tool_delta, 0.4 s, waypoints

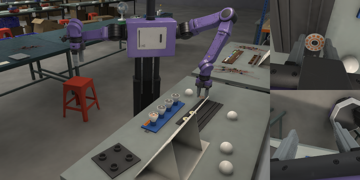R -344 443 1320, 0 100 0, 16 0 99, 75. L 442 699 1352, 1 100 0, -78 1 63, 41. Base. Camera 770, 0 43 90, 100 1 0

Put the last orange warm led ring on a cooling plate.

R500500500 L601612431499501503495 B500500500
